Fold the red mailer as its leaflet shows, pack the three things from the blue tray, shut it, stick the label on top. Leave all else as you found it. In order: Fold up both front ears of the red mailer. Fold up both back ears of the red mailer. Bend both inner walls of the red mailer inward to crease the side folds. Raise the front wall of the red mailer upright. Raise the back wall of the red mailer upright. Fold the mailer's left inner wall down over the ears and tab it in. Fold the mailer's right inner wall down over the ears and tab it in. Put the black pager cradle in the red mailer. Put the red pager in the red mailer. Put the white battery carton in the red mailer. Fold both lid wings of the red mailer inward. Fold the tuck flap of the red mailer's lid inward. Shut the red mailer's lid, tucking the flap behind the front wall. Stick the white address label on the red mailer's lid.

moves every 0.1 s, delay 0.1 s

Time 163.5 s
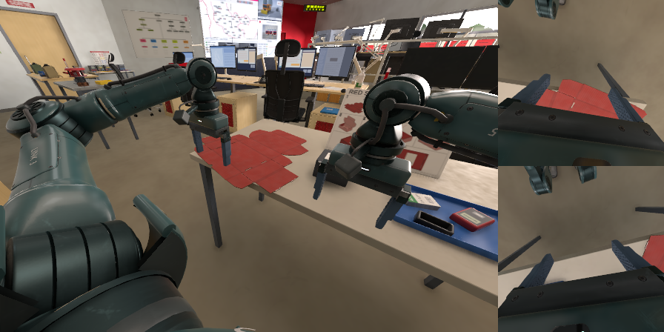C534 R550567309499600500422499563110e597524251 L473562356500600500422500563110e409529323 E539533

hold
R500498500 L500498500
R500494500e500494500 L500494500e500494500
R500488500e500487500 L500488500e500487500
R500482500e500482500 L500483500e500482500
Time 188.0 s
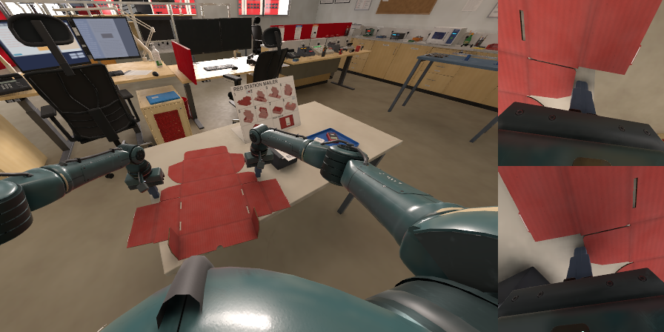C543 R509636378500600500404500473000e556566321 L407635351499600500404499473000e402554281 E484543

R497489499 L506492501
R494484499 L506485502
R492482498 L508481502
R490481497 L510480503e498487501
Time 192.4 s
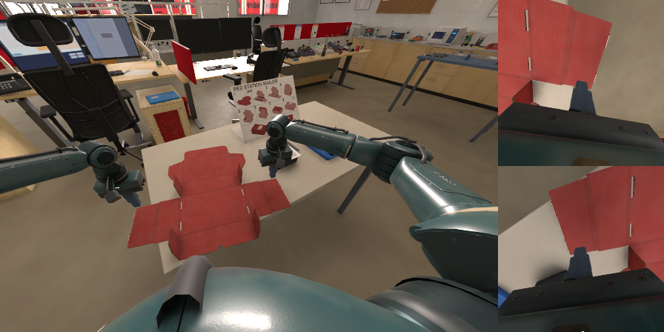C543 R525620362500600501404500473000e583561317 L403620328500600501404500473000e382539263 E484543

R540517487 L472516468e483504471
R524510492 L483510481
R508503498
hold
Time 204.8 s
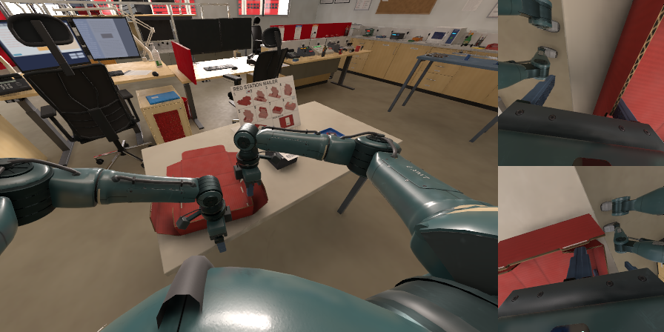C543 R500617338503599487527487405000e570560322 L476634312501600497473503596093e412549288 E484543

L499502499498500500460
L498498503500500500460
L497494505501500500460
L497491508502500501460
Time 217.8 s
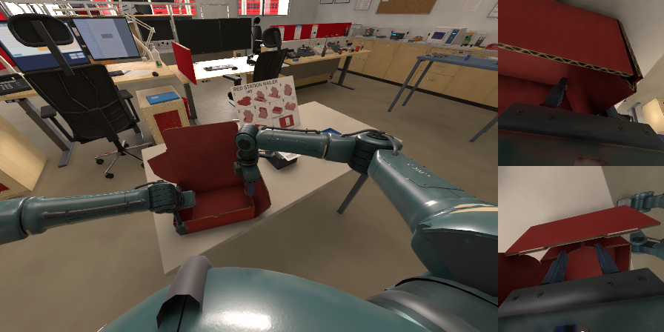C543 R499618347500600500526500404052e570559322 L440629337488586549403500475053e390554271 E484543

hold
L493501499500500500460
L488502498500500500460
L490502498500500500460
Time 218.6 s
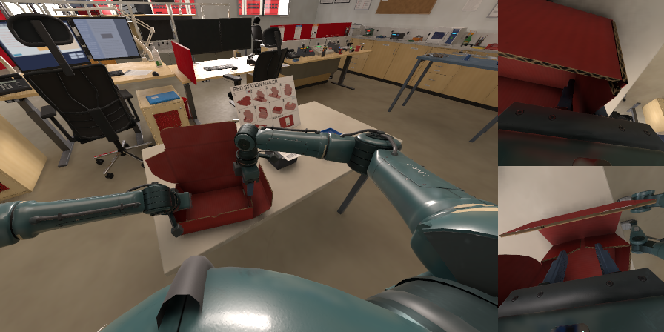C543 R498618347499600500527501404052e570559322 L437630336488586549403500475020e388554269 E484543

hold
hold
L502500501500501500497
L502500501500501499497
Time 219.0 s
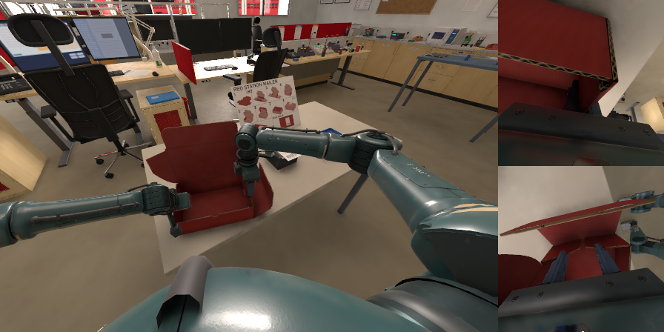C543 R499618347500600500527500404052e570559322 L436630336487586549403500475011e388554269 E484543

hold
hold
hold
L501503500500500500500
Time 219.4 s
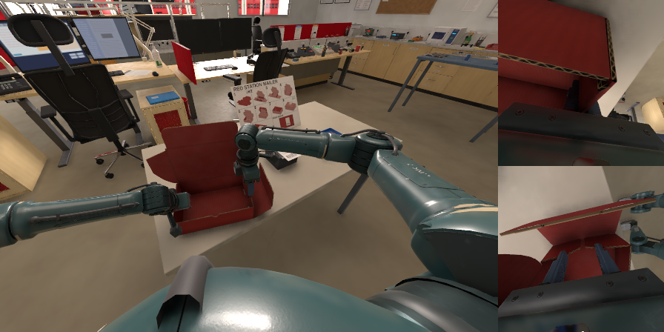C543 R499618347500600500527500404052e570559322 L436630336487586549403500475010e387554268 E484543

L499506499
L499508500499500500500
L499510500499500501500
L499513500499500501500
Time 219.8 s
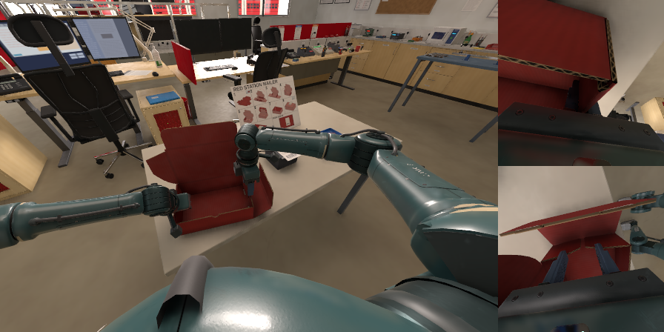C543 R499618347500600500527501404052e570559322 L436630336487586549403500475010e388554269 E484543

L499515500
L499518499498499501500
L499520499
hold
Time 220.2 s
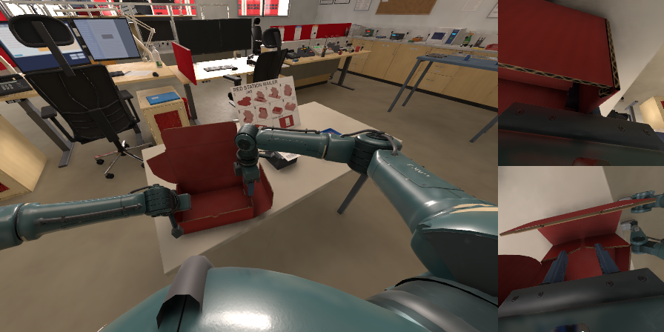C543 R499618347499600501527501404052e570559323 L436632336485586549403498474010e388555269 E484543

hold
hold
L499516500501500502503
hold
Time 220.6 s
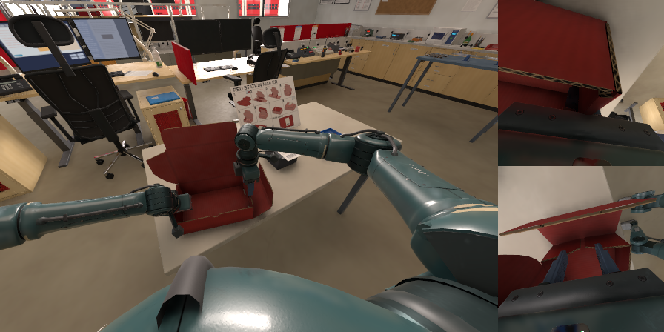C543 R499618347499600501527501404052e570559323 L436632336486587547403498474010e388555270 E484543

L499516500
hold
L499516501
hold
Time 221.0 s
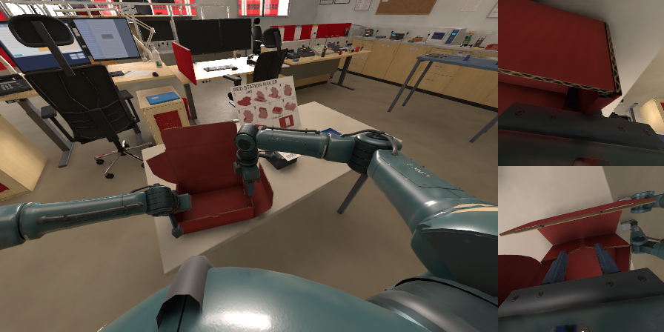C543 R499618347500600501527501404052e570559323 L436633336486587547403498474013e388555270 E484543

hold
R500492499499504500500 L498512501502499501487
R499479497499507501500 L497510501502500500500e500503499
R497476499499508502500 L497508501
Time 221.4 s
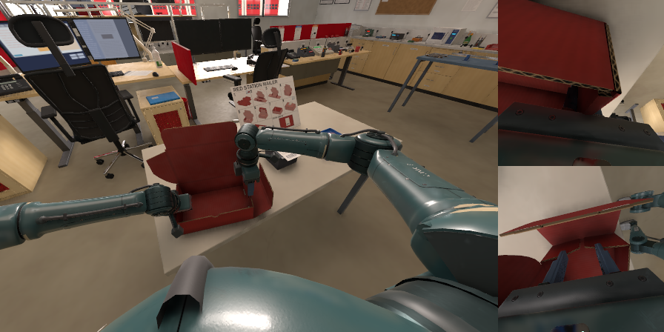C543 R499617346500600500524500403052e570558322 L436632336487588546403499475010e388555269 E484543

R496481500498509503500 L497506501503500501500
R496484501498509504500 L496504501
R496484500499510504500 L496503501503500500500
R497483499498511506500
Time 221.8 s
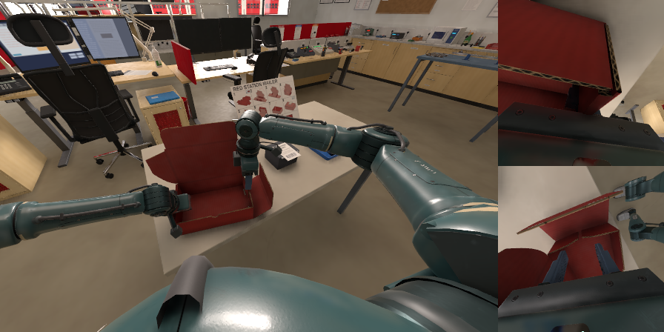C543 R498608346495600498512499401052e572555322 L436632335487588546403499474009e388554269 E484543

R498481500496512508500
R500481501495513509500
R502483501495513510500
R508486502494514511500
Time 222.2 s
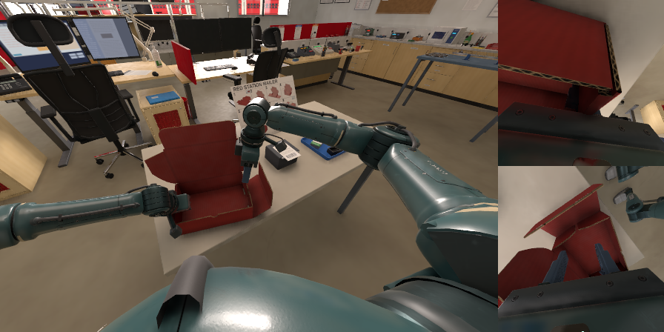C543 R497599345483598495493494400052e576554321 L435632335488588547403500474009e387554268 E484543

R514488504493514511500
R520491505492513510500
R524494506491513510500
R525495507491513510500
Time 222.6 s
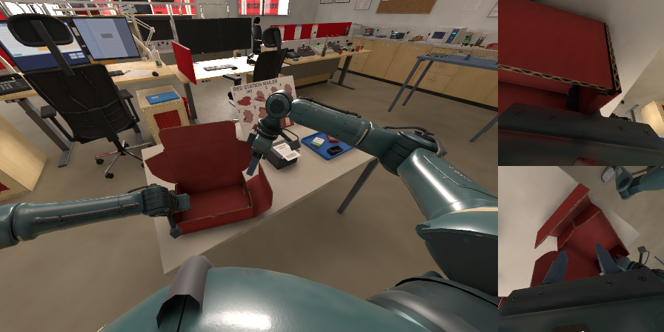C543 R503593347466593490475481405052e587555317 L435632335488588547403500474009e387554268 E484543

R524495507491512509500
R519497505492510507500e520498487
R514500503494508506500
R511501503495507505500
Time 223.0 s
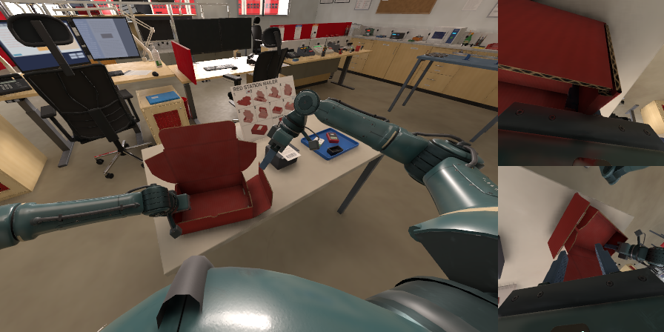C543 R513591349451586486462464415052e598556310 L435632335488588547403500474009e387554268 E484543

R512502504494507505500
R514503504492509505500
R515506504491510506500
R514509504489511507500
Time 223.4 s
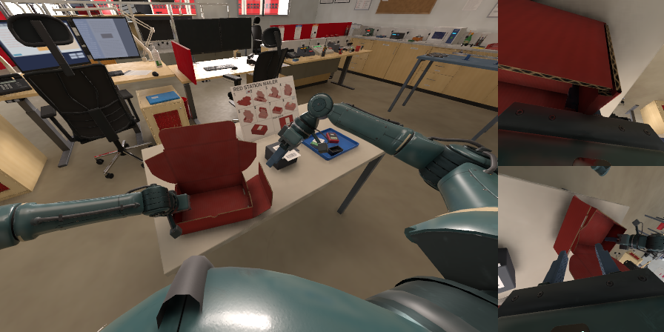C543 R519592351443580484455453424052e603557306 L435633335488588547403500474009e387554268 E484543

R514512504488511507500
R512513503488511506500
R510514503488511506500
R507517502487511506500
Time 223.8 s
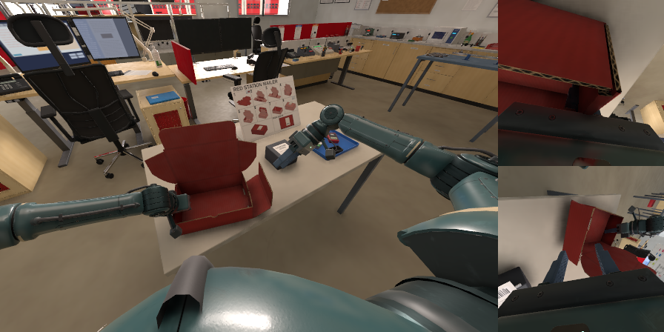C543 R525597352432571481450436442052e607559302 L435633335488588547403500474009e387554268 E484543

R504520501486511506500
R499523500485510506500
R494526499485510506500
R490527498486509505500
